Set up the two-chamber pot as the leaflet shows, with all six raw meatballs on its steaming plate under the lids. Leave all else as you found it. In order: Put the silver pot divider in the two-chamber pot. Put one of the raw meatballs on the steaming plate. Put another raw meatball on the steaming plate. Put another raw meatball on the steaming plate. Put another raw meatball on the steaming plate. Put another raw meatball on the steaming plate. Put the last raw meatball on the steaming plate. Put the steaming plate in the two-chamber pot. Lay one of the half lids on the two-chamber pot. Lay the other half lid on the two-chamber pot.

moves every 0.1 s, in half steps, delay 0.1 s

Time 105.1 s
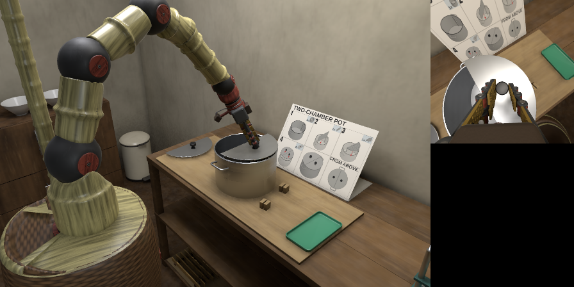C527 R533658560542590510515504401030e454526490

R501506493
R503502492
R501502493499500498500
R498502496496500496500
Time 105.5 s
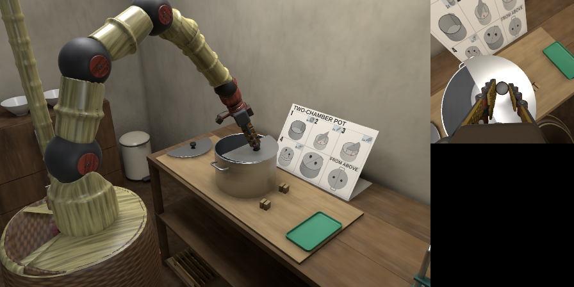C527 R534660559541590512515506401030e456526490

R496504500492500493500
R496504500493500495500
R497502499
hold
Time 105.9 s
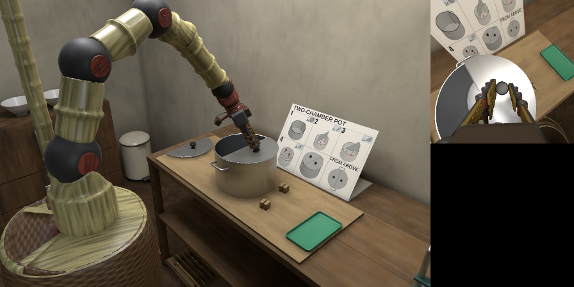C527 R533662560545589507515500401030e455528492

hold
R498500496500500500516
hold
hold
hold
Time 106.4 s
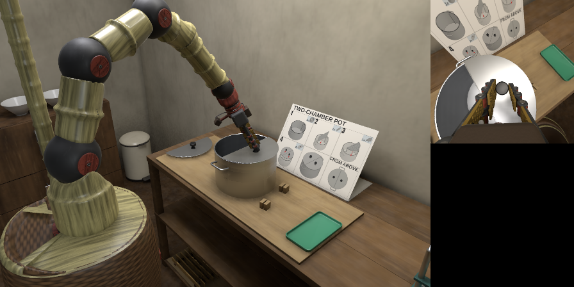C527 R533662560545589507515500401031e455529492

hold
hold
hold
hold
R499484498502496499500
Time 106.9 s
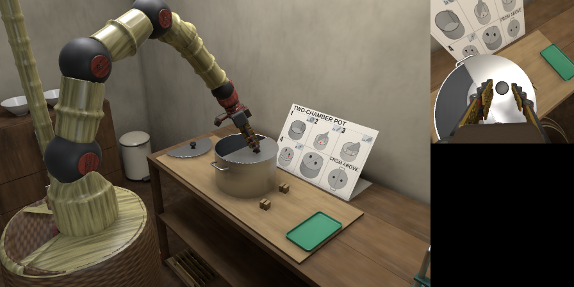C527 R533662560545589507515500401046e455529492

R499468498500490500500
R495454503500480500509
R485450514500470500500
R467460537500458500500
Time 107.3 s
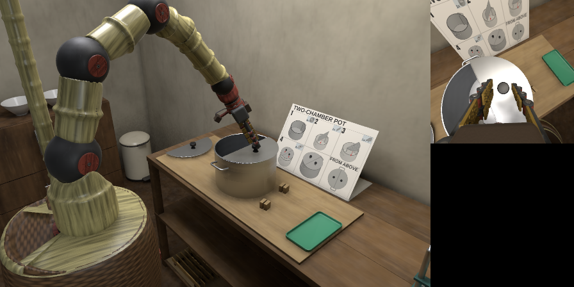C527 R533656561544589512526500403046e454525490

R444476566498446501500
R428492588498438501500
R421498597498436501500
R420500596501436502500
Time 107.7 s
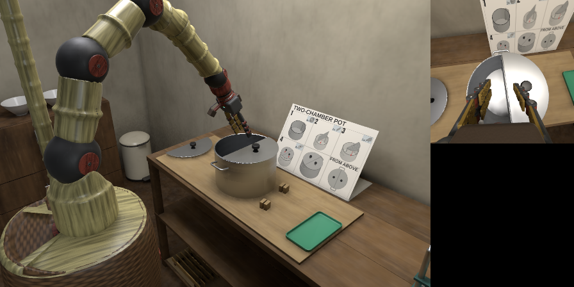C527 R521652576536589526561499421055e450521490

R418498595501434502500
R417498593501434502500
R416496596501434502500
R417498597502436504500
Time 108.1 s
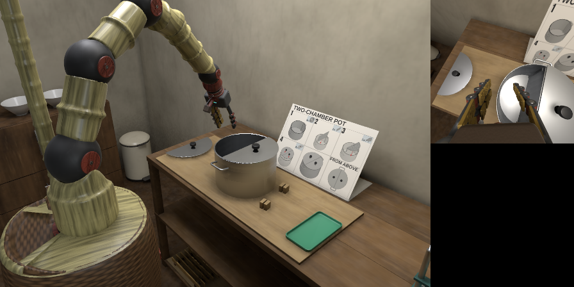C527 R504652596521590539590498457055e448522497

R417498597502436504500
R416498596501434502500
R418496595501434502500
R419498592502434504500
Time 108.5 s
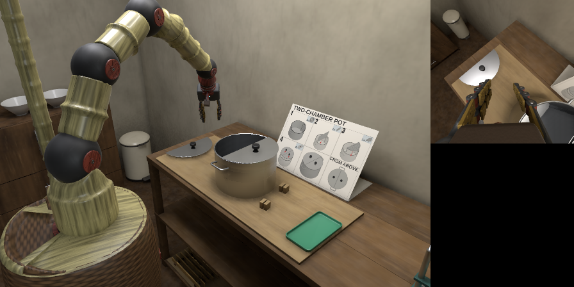C527 R488653617501591542600498502055e447530507

R421502589502434504500
R428518579501440502500
R439542566501448502500
R453574548501464502500
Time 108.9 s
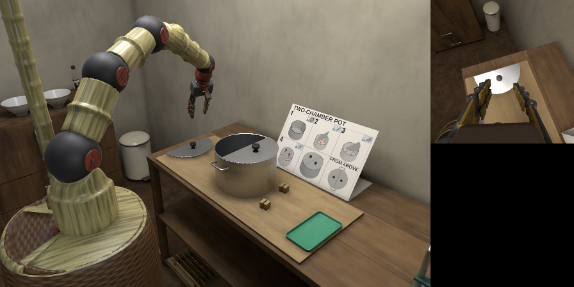C527 R472656636482591537589499546055e447544519

R474604529
R487618511503496501500
R496614500
R498594496
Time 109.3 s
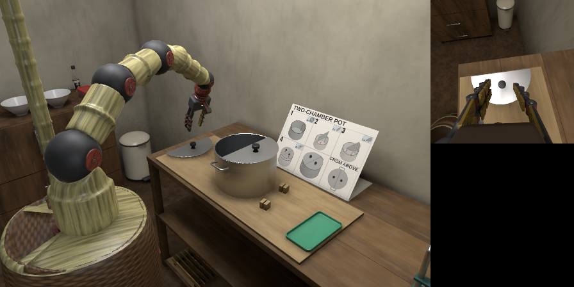C527 R468678642477591534583500556055e448564529

R497572495
R498542496
R498516496
hold
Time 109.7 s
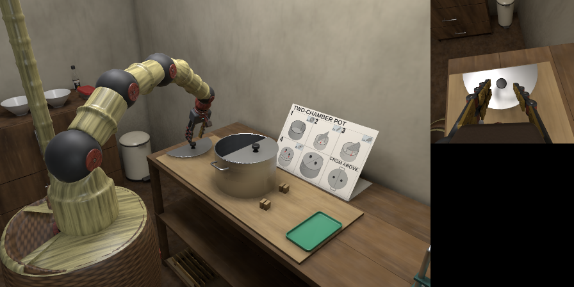C527 R467692642476591535583500556055e449575532

hold
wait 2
R498496496
R497496495
hold
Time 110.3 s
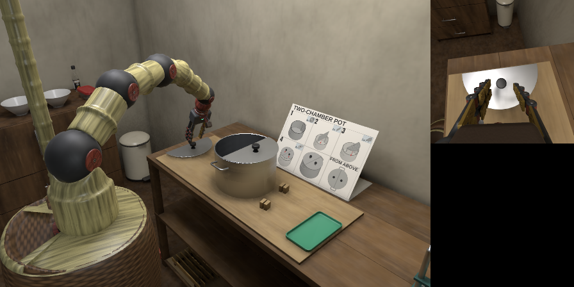C527 R468692642477591535583500556055e449575532

hold
hold
R496510500
R493524504
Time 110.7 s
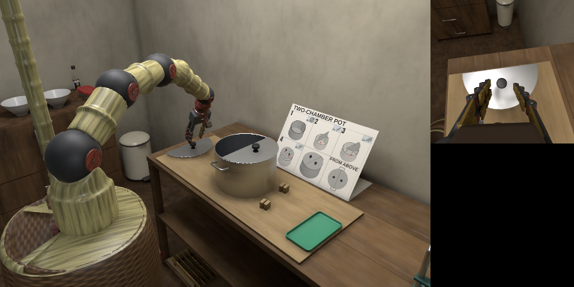C527 R467692642477591535583500556055e449575532

R490534507
R491530509
R492528506
R493524504502500499460
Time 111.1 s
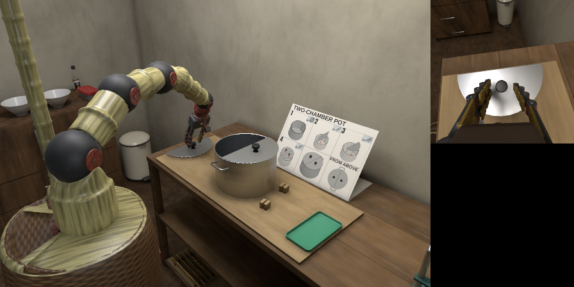C527 R466699644477591535583500556055e449582534

R496512500502500499460
R497500499500500500460
R498494496
hold
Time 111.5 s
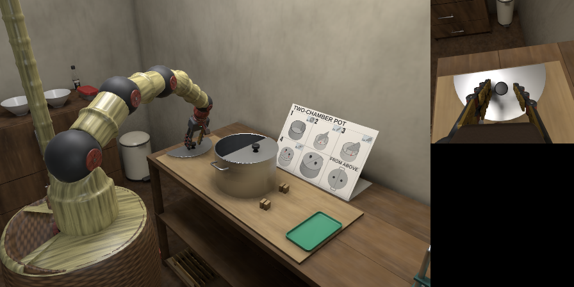C527 R465702645477591535583500556055e449585535

R498496496503502501460
R498494496503500501460
R500494496500500500460
R500494496
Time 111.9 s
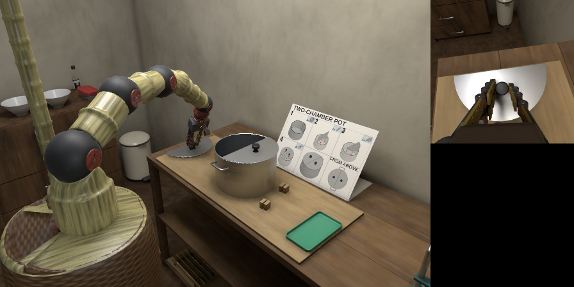C527 R465703645476590536583500556031e449585534

hold
hold
hold
R498492496
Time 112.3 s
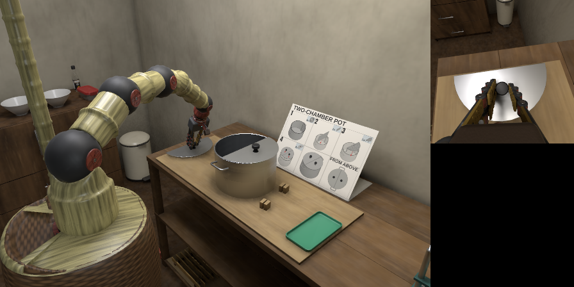C527 R465703645477591535583500555030e449585535

R498474496
R500452496500506500500
R506436490500522500500
R511436481500540500500
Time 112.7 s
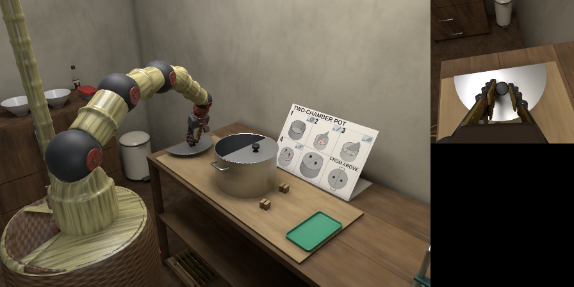C527 R465697645478591536585500552030e448581534

R513428478500554500500
R515420477498562501500
R518416478497566499500
R520418477497568499500
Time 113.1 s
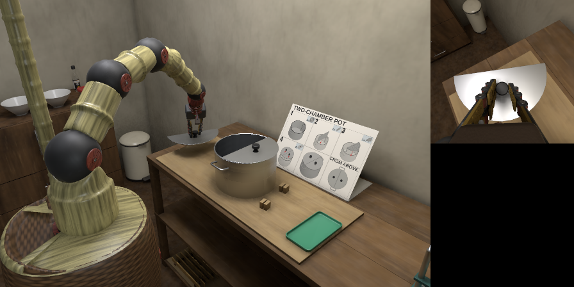C527 R469682640494590542599500514030e444562529

R520418477499566498500
R519422475500564500500
R519424475498564501500
R521424476497566499500
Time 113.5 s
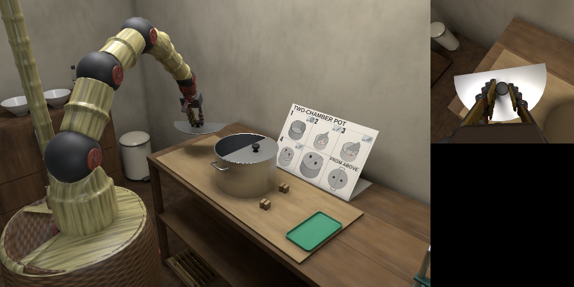C527 R473667636514590541594501467030e438546523

R526430471499566498500
R530440462499568498500
R539458449499568498500
R547472443499570498500
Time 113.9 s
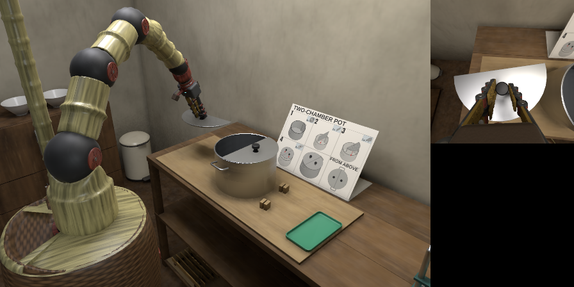C527 R478654629530591529568501427030e433538520

R553488436499570498500
R555492432499570498500
R556494429499568498500
R555494430499568498500
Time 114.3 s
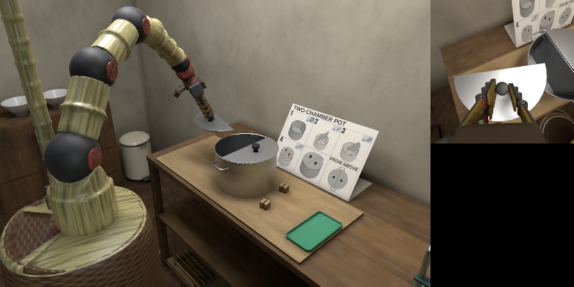C527 R489652616541591511524501403030e434538519

R555496430499568498500
R555496430498570501500
R555496430498570501500
R553496431499568498500
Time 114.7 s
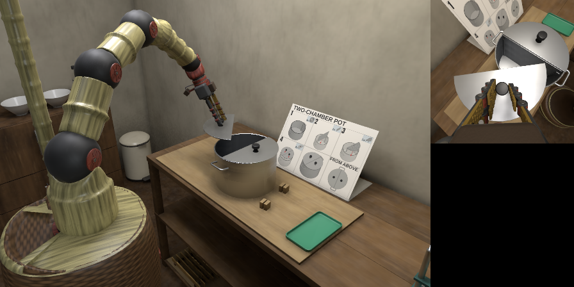C527 R500652602540591490474501403030e440540519

R552496429499568498500
R552494429499568498500
R544498440500562500500
R534504452500552500500
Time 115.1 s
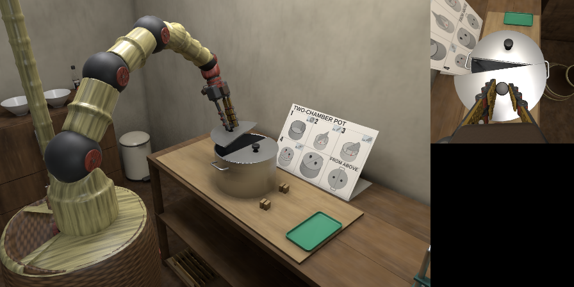C527 R512652588531591472431501428030e448544519

R523514466500536500500
R513526478499518498500
R507522487
R502508495
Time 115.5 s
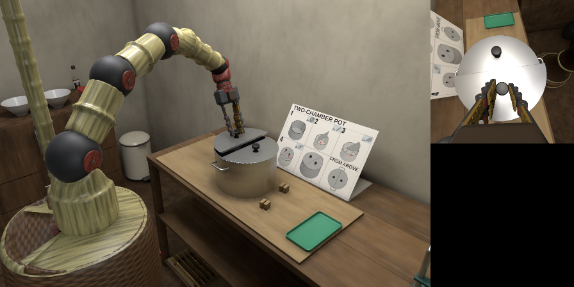C527 R516657582524591465417501445030e455549519

hold
hold
hold
R498498496495500498500
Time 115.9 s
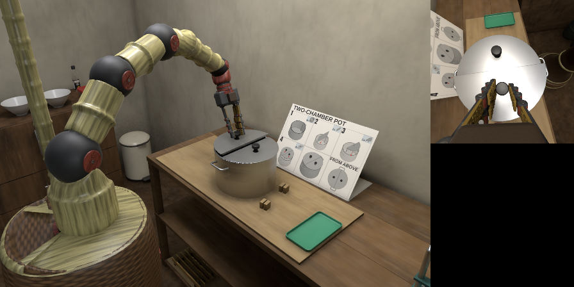C527 R516658582524591466417501444030e455550520

R496500497491500496500
R497506499491500496500
R497508499496500496500
R496506500
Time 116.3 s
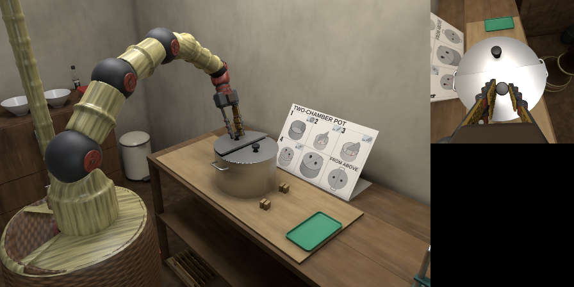C527 R516659582526588461417500445030e454553522

R494502501
R496500500504500503500
R498502496504500504500
R501502493507500505500
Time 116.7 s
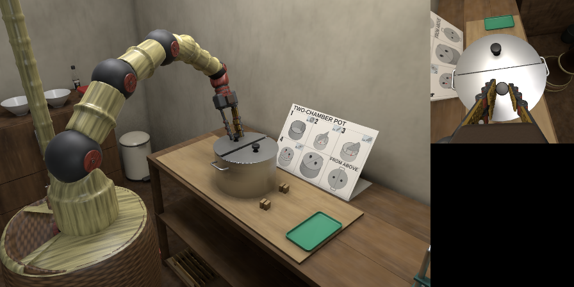C527 R516661583526589462417500445030e454555523

R503502492507500505500
hold
R498498496501500502500
Re508506512
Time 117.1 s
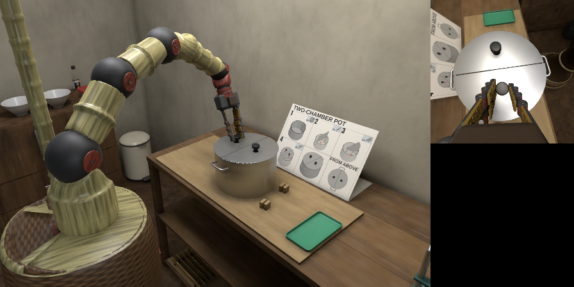C527 R516662582524591465417500445030e455553521

hold
hold
hold
R500498496500500500516
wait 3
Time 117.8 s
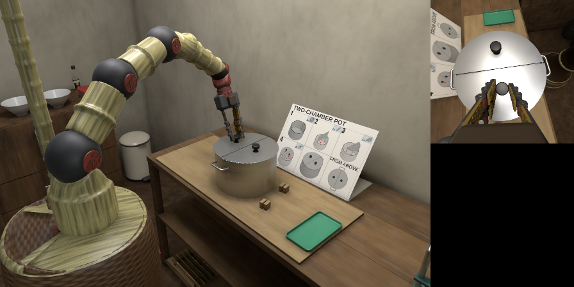C527 R516662583524591465417500445030e456552521

hold
hold
hold
hold
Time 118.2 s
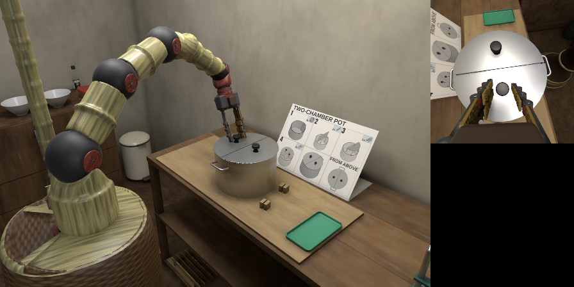C527 R516662582523591465417500445046e456553521

R496492497500500500534
R491474504
R487450513
R484432517
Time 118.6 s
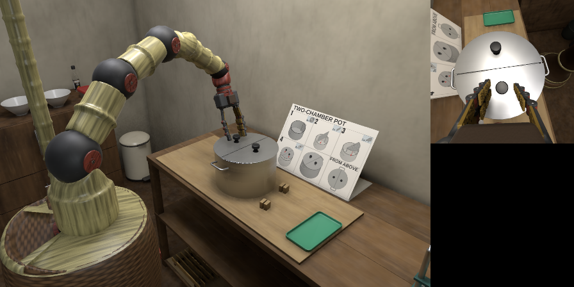C527 R515659583523591465417500445060e455552521

R484422517
R484410517
R486402516
R488414513
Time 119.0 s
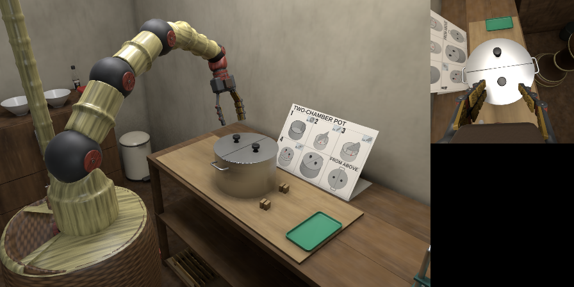C527 R512642588524591465417500444080e452547521

R491436509
R495466503
R497486499
hold
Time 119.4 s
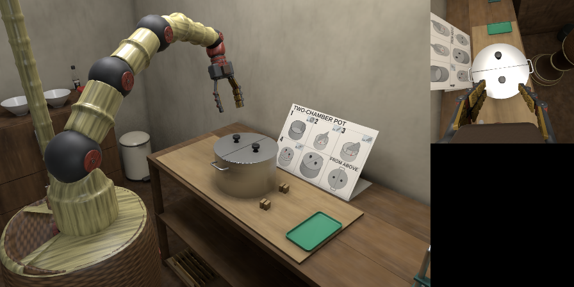C527 R511632590523591465417500445080e451544520

hold
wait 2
R497496495
hold
R499496494
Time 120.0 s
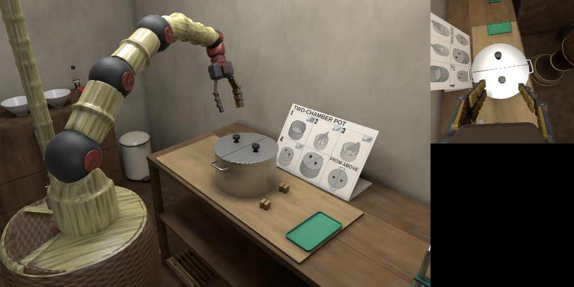C527 R511632590523591465417500445080e451544520

hold
hold
hold
hold
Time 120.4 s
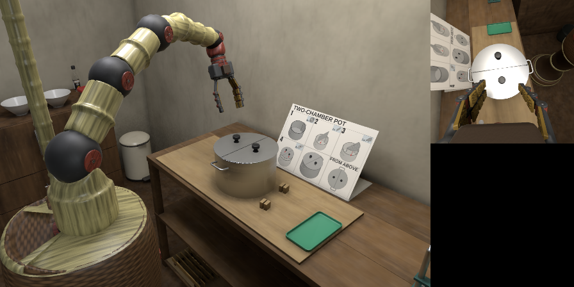C527 R511632590523591465417500445080e451544520

hold
hold
hold
hold
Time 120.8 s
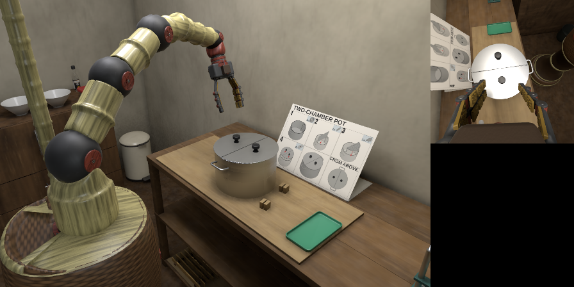C527 R511632590523591465417500445080e451544520

hold
hold
hold
hold
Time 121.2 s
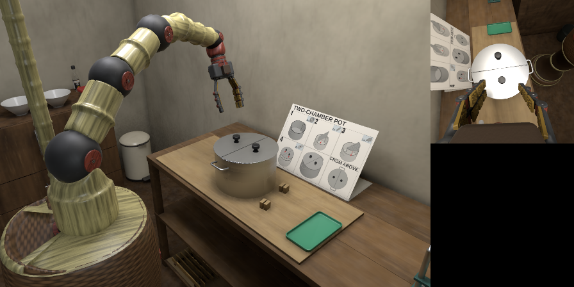C527 R511632590523591465417500445080e451544520

done
